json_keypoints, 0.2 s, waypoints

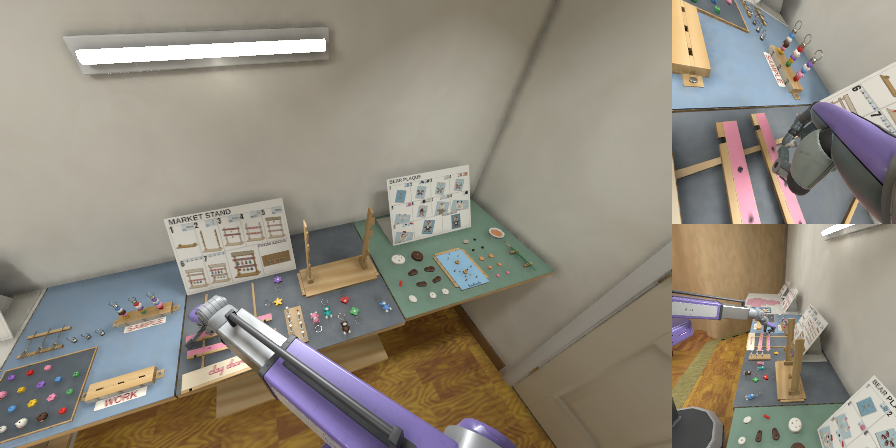R 461 611 30, 0 0 -100, 51 86 0, 0, tips 18 38 104, 20 54 103, 7 33 71, -8 29 64, -17 30 57. Base. Camera 63 176 877, 74 2 -67, 2 -100 0
{"arm": {"points": [461.1, 611.4, 149.6, 455.9, 602.9, 29.6, 466.2, 620.0, 29.6], "thumb": [17.8, 38.2, 103.8], "index": [19.6, 54.1, 102.6], "middle": [6.9, 33.0, 70.6], "ring": [-7.9, 29.2, 64.3], "little": [-17.1, 30.5, 56.8]}, "base": [0.0, 0.0, 0.000]}

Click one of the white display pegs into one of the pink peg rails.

{"arm": {"points": [460.1, 612.1, 148.8, 455.0, 604.0, 28.8, 465.2, 621.2, 28.9], "thumb": [17.8, 40.2, 102.8], "index": [19.6, 52.1, 101.6], "middle": [6.9, 33.0, 72.6], "ring": [-8.3, 29.5, 63.5], "little": [-16.1, 30.5, 59.3]}}
